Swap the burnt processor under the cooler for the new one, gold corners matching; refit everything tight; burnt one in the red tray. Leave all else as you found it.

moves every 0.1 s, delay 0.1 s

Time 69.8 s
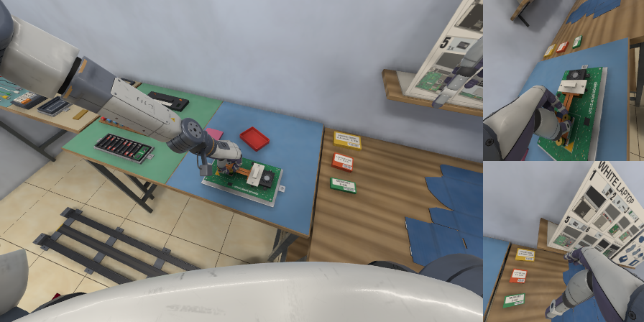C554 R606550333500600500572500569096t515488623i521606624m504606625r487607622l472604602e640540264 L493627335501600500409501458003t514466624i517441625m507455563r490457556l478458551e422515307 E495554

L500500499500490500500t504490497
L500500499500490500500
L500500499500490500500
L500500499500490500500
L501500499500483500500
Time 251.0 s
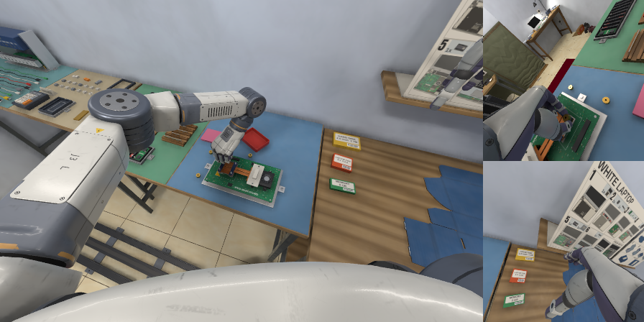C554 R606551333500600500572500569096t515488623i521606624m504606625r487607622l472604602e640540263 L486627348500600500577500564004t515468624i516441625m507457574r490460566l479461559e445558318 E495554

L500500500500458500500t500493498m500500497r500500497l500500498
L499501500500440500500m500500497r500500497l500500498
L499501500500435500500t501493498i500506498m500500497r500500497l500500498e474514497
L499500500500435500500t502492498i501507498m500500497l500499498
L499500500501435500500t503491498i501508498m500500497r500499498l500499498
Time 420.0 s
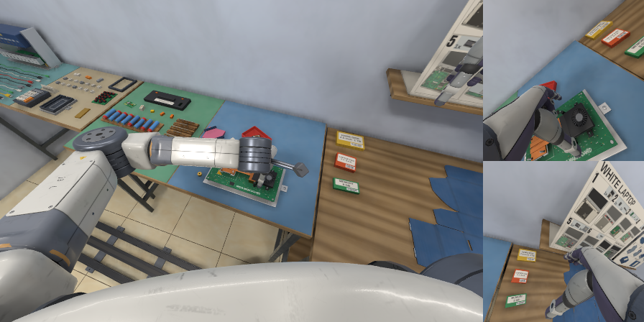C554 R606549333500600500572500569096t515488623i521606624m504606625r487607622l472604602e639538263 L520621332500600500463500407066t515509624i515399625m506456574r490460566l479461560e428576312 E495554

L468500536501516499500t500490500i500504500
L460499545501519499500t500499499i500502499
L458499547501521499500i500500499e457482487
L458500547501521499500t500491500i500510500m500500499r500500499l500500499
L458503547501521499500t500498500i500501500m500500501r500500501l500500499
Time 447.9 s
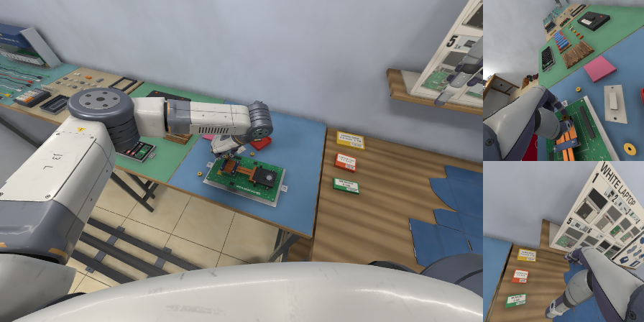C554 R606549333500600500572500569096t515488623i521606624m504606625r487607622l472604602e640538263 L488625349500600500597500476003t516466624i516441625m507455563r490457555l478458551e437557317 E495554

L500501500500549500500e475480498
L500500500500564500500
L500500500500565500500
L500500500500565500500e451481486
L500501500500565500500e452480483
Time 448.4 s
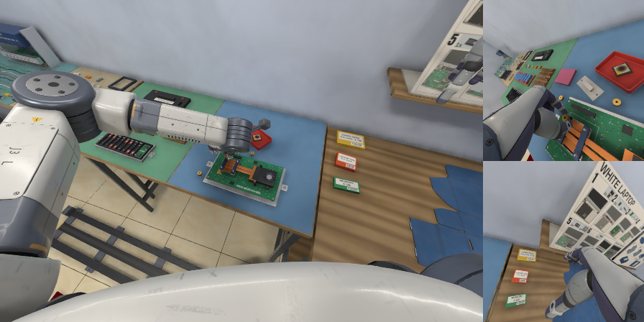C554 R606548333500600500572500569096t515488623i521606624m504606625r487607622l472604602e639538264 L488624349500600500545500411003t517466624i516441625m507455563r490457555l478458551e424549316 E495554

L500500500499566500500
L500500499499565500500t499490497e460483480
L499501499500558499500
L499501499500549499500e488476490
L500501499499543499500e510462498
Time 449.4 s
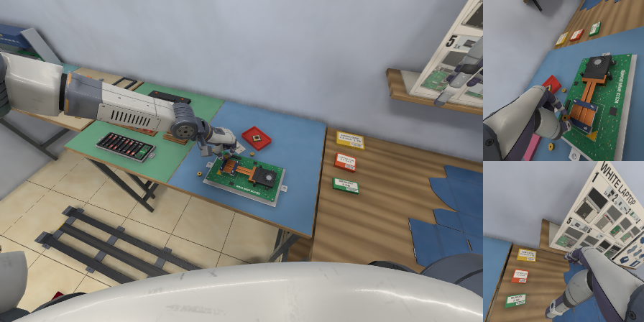C554 R605549333500600500573500569096t515488623i521606624m504606625r487607622l472604602e639538263 L488625348499600500412499453003t517466624i516441625m507455563r490457555l478458551e408529306 E495554

L499500501500520500500e478546495
Re500500500 L500501501500523500500e485549496
L500501501500533500500t498490497e496557499
L499501501500542500500e507557502
L499501501500551500500
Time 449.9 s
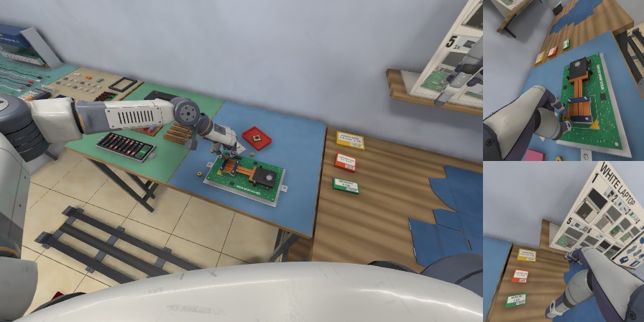C554 R606549333500600500573500569096t515488623i521606624m504606625r487607622l472604602e640539263 L488625348499600500400499495003t517466624i516441625m507455563r490457555l478458551e400552305 E495554

L499501501500559500500
L500501501500564501500e554510523
L500501500500566501500
L501500500500566501500e565492521
L501500500499567501500
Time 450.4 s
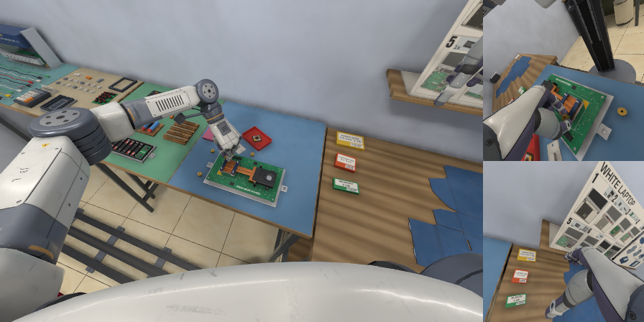C554 R606549333500600500573500569096t515488623i521606624m504606625r487607622l472604602e640538263 L488625348500600501443500582002t516465624i516441625m507455563r490457555l478458551e419564312 E495554

L501500501500566502500e559487511
L501500500500566502500
L500500500500567502500
L500500500500567501500e522498501
L501500500501554501500t499495499i501505499
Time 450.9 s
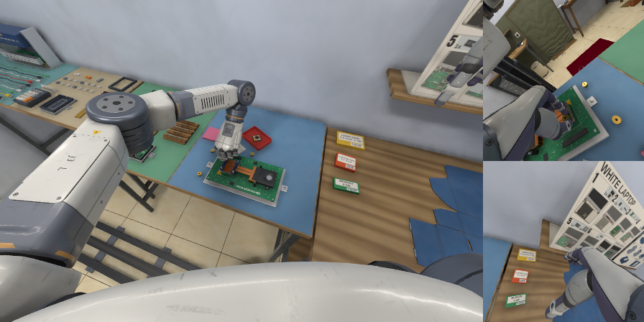C554 R606549333500600500572500569096t515488623i521606624m504606625r487607622l472604602e639538263 L488625348501600499548500587003t516466624i516441625m507455563r490457555l478458551e443559317 E495554

L501500499501530501500t500499500i500499500
Lt500502500i500498500
Lt499503500i499496500
hold
hold
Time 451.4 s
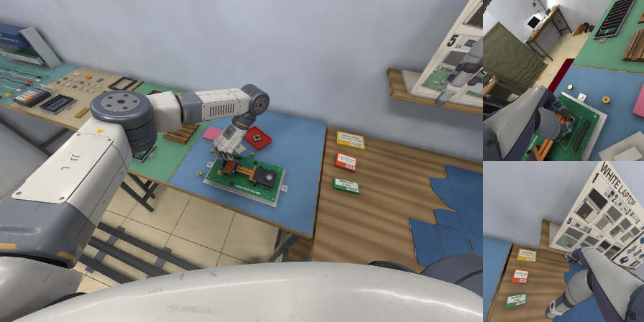C554 R606549333500600500572500569096t515488623i521606624m504606625r487607622l472604602e640538263 L488625348500600500577500564007t516469624i515438625m507455563r490457555l478458551e446559318 E495554

Li500499500m500499503r500501502l500501501
Lt499501500i500499500m500500505r500502506l501502505
Li500499500m500501508r500502504l501501504
Lm499501505r500501507l501502504
Lm499499503r500501505l501501504
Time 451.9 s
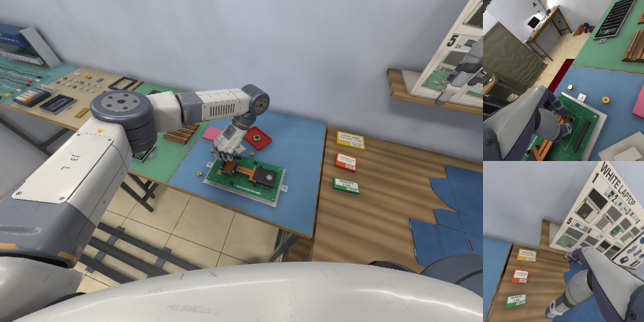C554 R606549333500600500572500569096t515488623i521606624m504606625r487607622l472604602e640538263 L488625348500600500577500564009t515471624i515436625m507456570r490459560l478460555e446558318 E495554

Lm500500502r500501504l500501504
Lm500500502r500500502l500500502
L500500500500496500500m500500502r500500501l500500501
L500500501500475500500m500500502
L500500500500452500500e493505499
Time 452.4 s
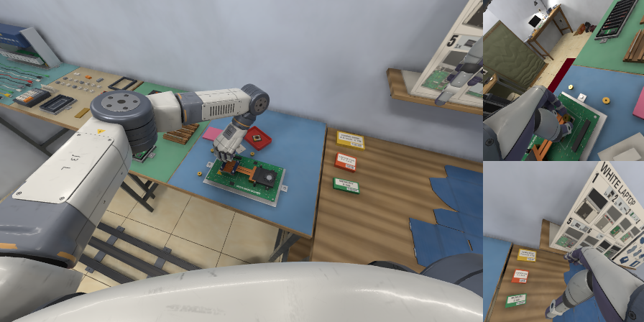C554 R606549333500600500572500569096t515488623i521606624m504606625r487607622l472604602e639538263 L488625348500600500575500567010t515471624i515435625m506456573r490460566l478461559e446559318 E495554

L499501501500437500500e482504498
L499500501500434500500
L499500500500434500500e457509495
L499500499500435500500
L500500500501434500500
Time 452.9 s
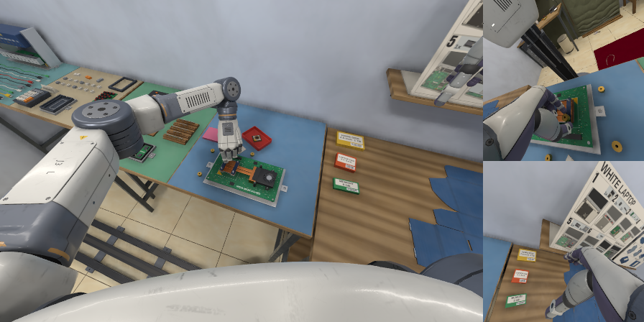C554 R606549333500600500572500569096t515488623i521606624m504606625r487607622l472604602e640538263 L488625348499600500480500598010t515471624i515435625m506456574r490460566l478461559e436562317 E495554

L500500500501434499500
L500499500501434499500e436503476
L499499500501435499500
L500499500501442499500
L500499499501449498500e463485481
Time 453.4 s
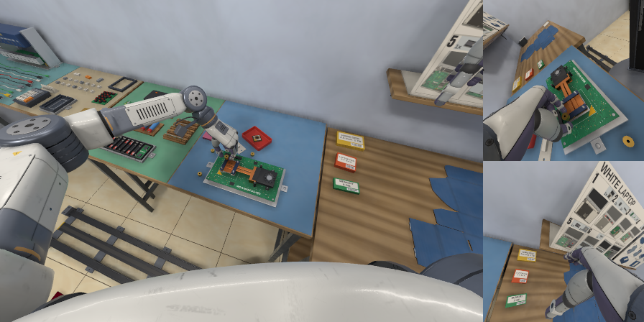C554 R606549333500600500572500569096t515488623i521606624m504606625r487607622l472604602e640538263 L488625349498600500403498526010t515471624i515435625m506456574r490460566l478461559e407565308 E495554

L501499499501455498500
L500499499501460499500
L501500499500464500500e492475497
L501500499500465500500
L501500499500465500500
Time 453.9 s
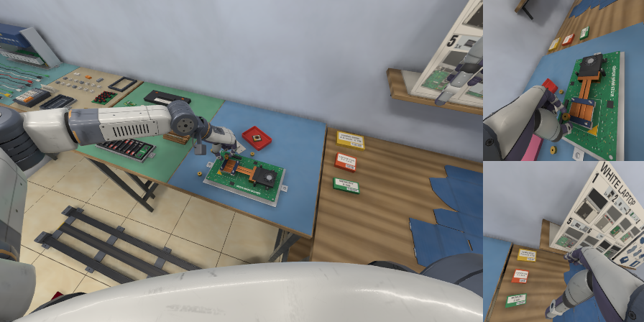C554 R606549333500600500572500569096t515488623i521606624m504606625r487607622l472604602e640538263 L488625348499600500410499456010t515471624i515435625m506456574r490460566l478461559e396555302 E495554

L500500500500463499500
L500500501500461499500
L500500501501457500500
L501500501501449500500e523516513
L501499501501440500500
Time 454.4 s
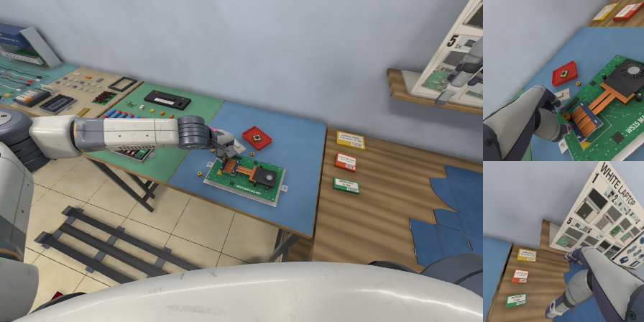C554 R606548333500600500572500569096t515488623i521606624m504606625r487607622l472604602e640538263 L488625348499600500456500410010t515471624i515435625m506456574r490460566l478461559e398558303 E495554

L501499501500435500500
L501500500500435501500e553521521
L501501500500434501500e558513520
L501501500500434501500e559492520
L500501499499433501500e557474518
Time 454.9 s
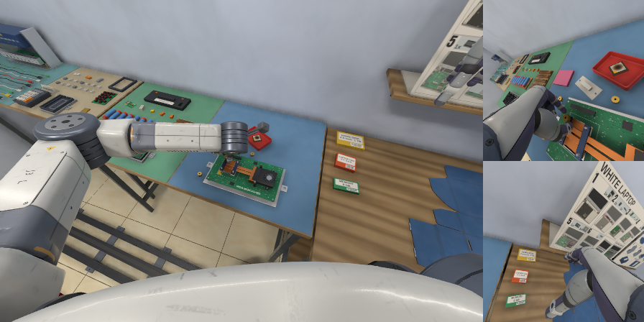C554 R606549333500600500573500569096t515488623i521606624m504606625r487607622l472604602e640538263 L488625348501600500559500419010t515471624i515435625m506456574r490460566l478461559e418567312 E495554

L500499500499437501500t500495500i500505500e552466514
L500498500499458501500e533476507
Lt500495500i501505500
Li500501500
L499500500500500500500t500496498i501505498
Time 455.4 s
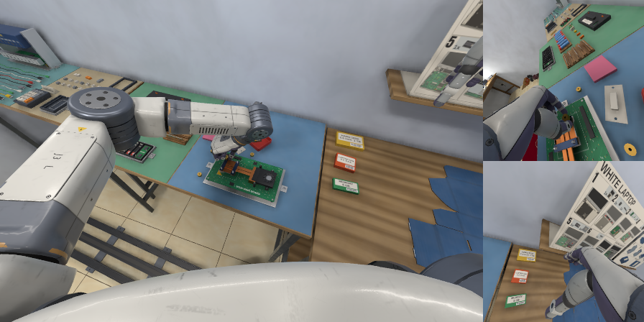C554 R606549333500600500573500569096t515488623i521606624m504606625r487607622l472604602e639538263 L488625348500600500597500477004t515467625i516439626m506456574r490460566l478461559e437557317 E495554

L500500500t500491497i501509497m500500497r500500498l501499498
L500500500500504501500t501487496i502511496r500500497
L500500500500525500500m500500497r500500497l501499497
L500500500500548500500m500500497r500500497e475478498
L500499500500562500500m500500497r500500497l501500498
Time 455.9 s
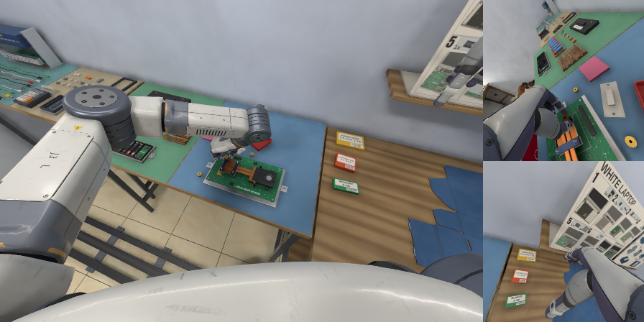C554 R605549333500600500572500569096t515488623i521606624m504606625r487607622l472604602e639538263 L488626348500600500591500457003t516466624i516441625m506456571r490460563l479460556e436556317 E495554

L499499499500565500500m500500497r500500497l500500498
L499500500499566500500e450480486
L500500500499566500500t500489496m500500497r500499497l500500498
L500499500500566500500e453482480
L499499499500564499500m500500497r500499498l500499498
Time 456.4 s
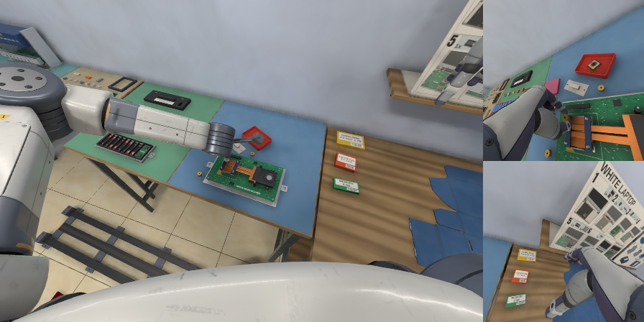C554 R606549333500600500572500569096t515488623i521606624m504606625r487607622l472604602e639538263 L488625348499600500503500400003t516466624i516441625m507456566r490459559l479460553e415544312 E495554

L499499500500557499500e471478483
L499500500499548499500m500499498r500499498
L499500500499542499500
L499499500499534499500r500499499l500499499
L499499502500525499500
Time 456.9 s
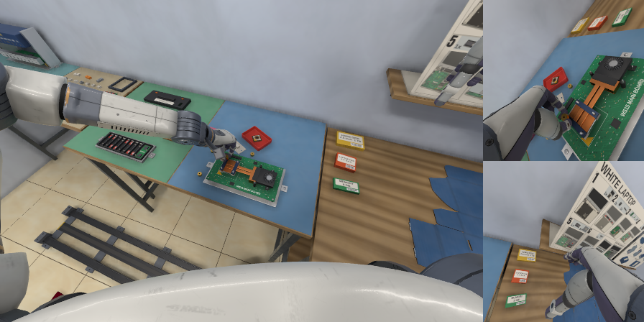C554 R606549333500600500572500569096t515488623i521606624m504606625r487607622l472604602e639538263 L488625348499600500425499434002t516464623i516440625m507455563r490458556l478459552e405533306 E495554

L499499503500519499500e505494501
L500499503501517500500
L500499502500517499500e475541497
L499499502499518500500e474548495
L499499502499518500500
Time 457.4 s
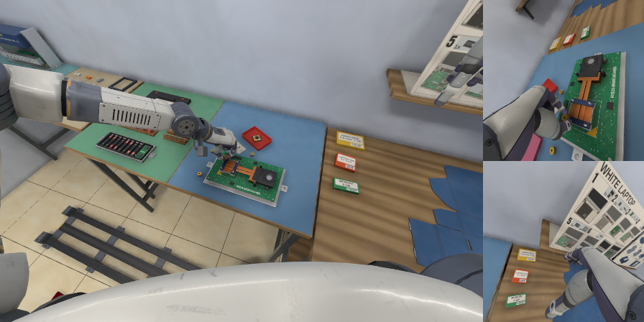C554 R606549333500600500572500569096t515488623i521606624m504606625r487607622l472604602e640538263 L488625348499600501407499463002t517465624i516441625m507455563r490458556l478458551e405533306 E495554

Re500500500 L500499502500526500500e489552497
L500499502500537500500e500563500
L499500502499546499500e513561504
L499500502498554500500
L500500502498561500500
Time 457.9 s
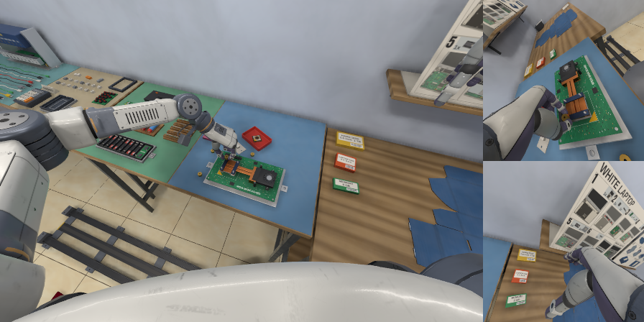C554 R606549333500600500572500569096t515488623i521606624m504606625r487607622l472604602e640538263 L488626348499600501402499520002t517465624i516440625m507455563r490458556l478458551e402560305 E495554

L501500501498565500500t498492498e559505524
L501500501499566500500
L501499500499566500500e565490519
L501499500499566501500
L501499500499566501500e553488508
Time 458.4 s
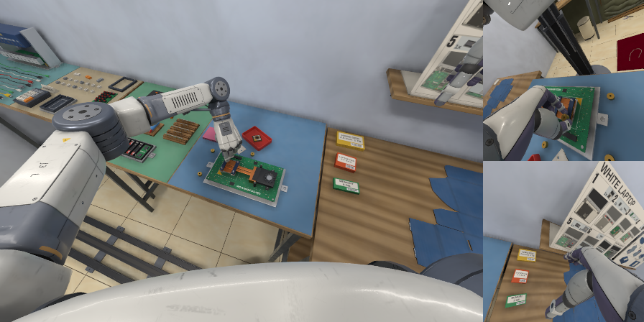C554 R606549333500600500572500569096t515488623i521606624m504606625r487607622l472604602e640538263 L488625348500600501474499596002t516465624i516441625m507455563r490458556l478458551e428563315 E495554

L501500500499566501500
L501499499499566501500e529495502
L502499499499561501500t500493498i501508498
L502499499499541501500t500497499i500502499e508500500
Lt500501500i500499500
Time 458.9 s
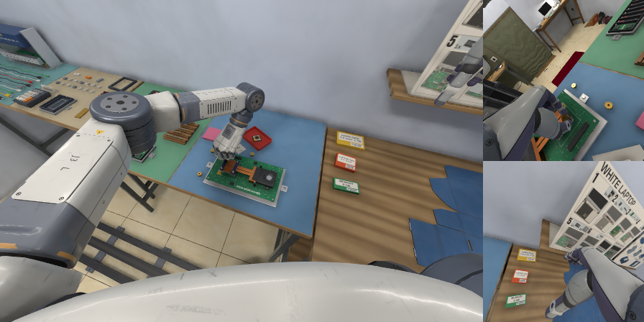C554 R606549333500600500572500569096t515488623i521606624m504606625r487607622l472604602e639538263 L488625349501600500572499569003t516466624i516441625m507455563r490458556l478458551e445559317 E495554

L501500499500504501500t499503500i500497500
Li500497500
L500500499
Lt500502500m500500502r500501502l500501501
Li499499500m500501506r500503503l501503503
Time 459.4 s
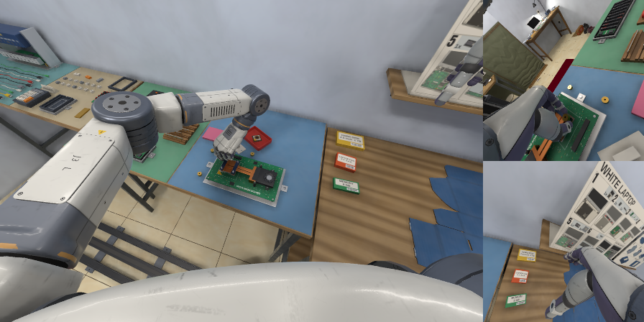C554 R606549333500600500572500569096t515488623i521606624m504606625r487607622l472604602e639538263 L488625348500600500577500563008t516469624i516437625m507455563r490458556l478458551e446559318 E495554

Lt499502500i499499500m500501504r500502506l500501504
Li499499500m500503505r500501504l501501503
Lm500501504r500500503l500499504
Lm500501504r500500502
Lr500500502l500500503
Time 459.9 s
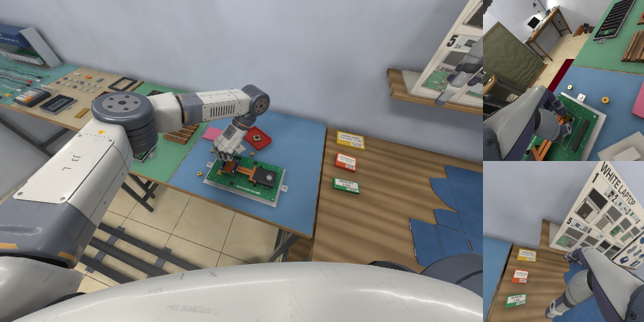C554 R606549333500600500572500569096t515488623i521606624m504606625r487607622l472604602e639538263 L488625348500600500577500563009t515471624i515436625m507457571r490460562l478460556e446559318 E495554

Lm499500502r500500502
L500500500500486500500r500500502
L500500500500463500500m500499502r500500502e497506499
L499500500500443500500l501501501e488505499
L499500501500435500500m500499501
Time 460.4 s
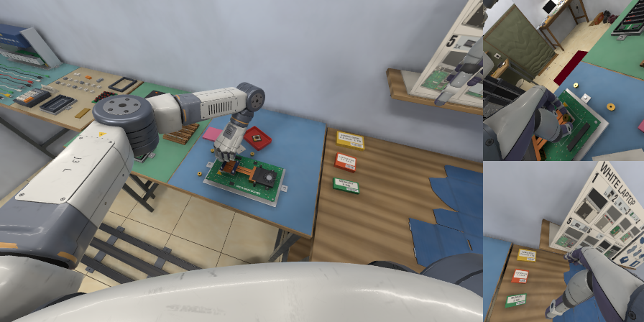C554 R606549333500600500572500569096t515488623i521606624m504606625r487607622l472604602e639538263 L488625348499600500563500578009t515471624i515435625m506457573r490460565l478460559e446561318 E495554

L499501500500435500500e463507496
L500501500500434499500
L500500500501434499500
L500500500501434499500
L499499500501435499500
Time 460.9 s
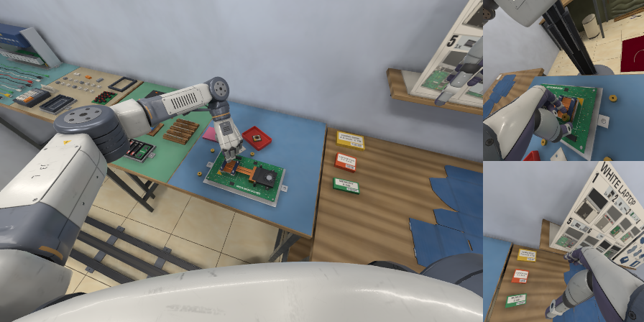C554 R606549333500600500572500569096t515488623i521606624m504606625r487607622l472604602e640538263 L488625348499600500448499586010t515471624i515435625m506457574r490460566l479461560e428564315 E495554

L499499500501435499500e439501475
L500499499501438499500
L501499499501445499500
L501499499501452499500e471485485
L501499500501457499500
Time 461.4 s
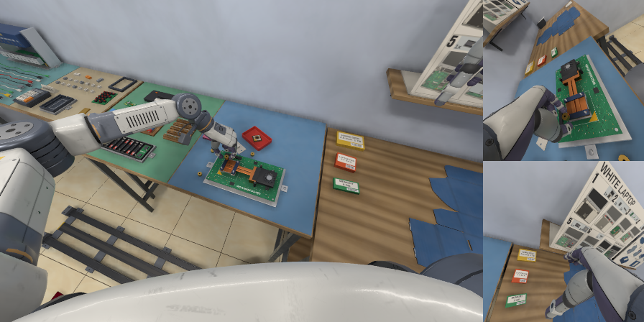C554 R606549333500600500572500569096t515488623i521606624m504606625r487607622l472604602e640538263 L488625349498600500400498501010t515471624i515435625m506457574r490460566l479461560e401565304 E495554

L501500499501461499500e488477495
L501500499500464499500e495478499
L500500499500465499500
L500500499500463500500
L500501499500460500500
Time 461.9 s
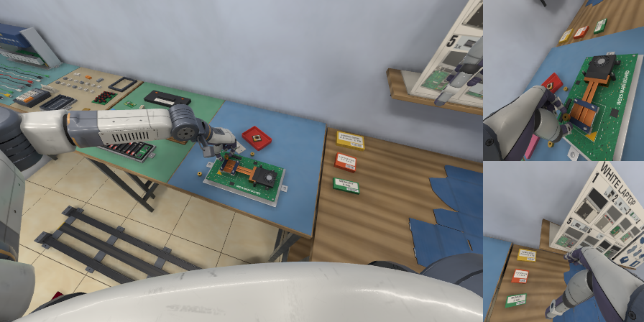C554 R606549333500600500572500569096t515488623i521606624m504606625r487607622l472604602e639538263 L488625348499600500419499441010t515471624i515435625m506457574r490460566l479461560e395555302 E495554

L501500501500458500500
L501499502501451500500
L501499501501442500500e532518517
L501500501501436500500
L501500501500434500500e552518522
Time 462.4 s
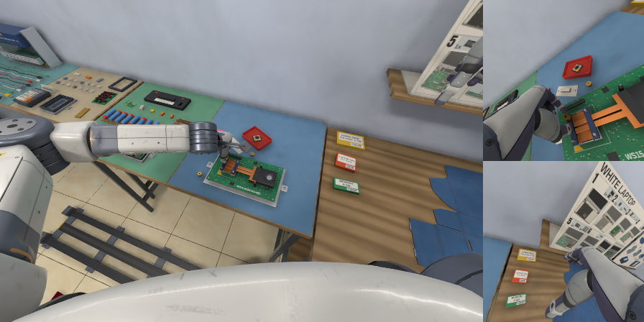C554 R606549333500600500572500569096t515488623i521606624m504606625r487607622l472604602e640538263 L488625348500600500490500401010t515471624i515435625m506457574r490460566l479461560e402563305 E495554

L500500500500434501500e556519519
L500501499500434501500e557501519
L500501499499434501500e557480519
L500499500500434501500t500498500i500501500e554465517
L500498500500451501500t500495500i500504500e538472510
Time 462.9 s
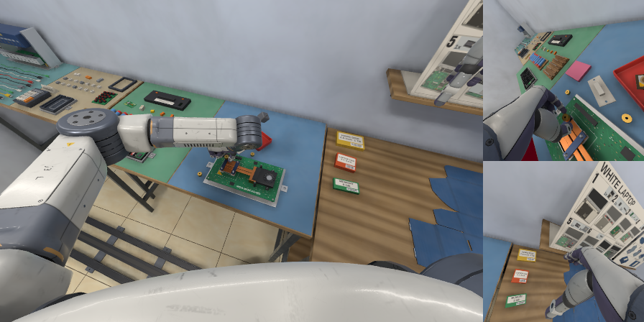C554 R606549333500600500573500569096t515488623i521606624m504606625r487607622l472604602e640538263 L488626348501600500585500447010t515471624i515435625m506457574r490460566l479461560e427566315 E495554

L501499500499476501500
Lt500496500i500504500
L499500500499499500500t500496500i500504500
Lt500499500i500501500
Lt501494498i501504498m500500499r500499499l500500499
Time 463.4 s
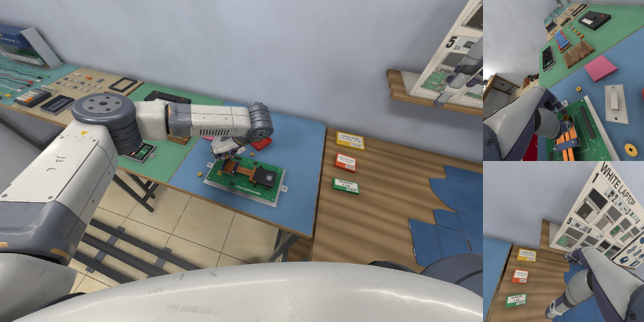C554 R606549333500600500573500569096t515488623i521606624m504606625r487607622l472604602e640538263 L488626348500600500597500477004t515467625i516440626m506456574r490460566l479461560e437559317 E495554

Lt501490496i501508497m500500497r500500497l500500498
L500500500500501500500t501488496i501510497l501500497
L500500500500518500500m500500497r500500497e491490500
L500500500500542500500m500500497r500500497l501500497
L500500500500560500500m500500497r500500497e464476496
